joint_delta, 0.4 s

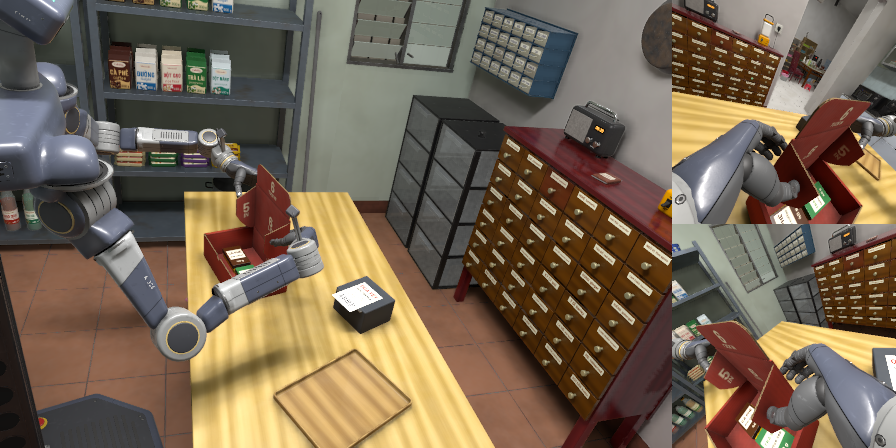R joints 42 43 -49 73 90 -67 6, 563 -100 1001, -23 83 -50, 96 27 0, 49, tips 14 13 125, 21 77 126, 4 77 126, -13 77 122, -27 79 109. L joints 53 59 -80 74 117 -50 1, 563 111 1002, -22 -84 -50, -97 25 0, 45, tips 14 -16 124, 21 -76 125, 4 -77 125, -13 -77 122, -27 -79 109. Torso joints 622. Base. Camera 23 -1071 1727, 50 70 -51, 85 -50 15

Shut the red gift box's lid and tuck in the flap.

R502500500503500499502499t501501499i500499500m500500500r500499500l500500500 L501500500502500501502499t503500500i500500500r500500500l500500500 B500500500
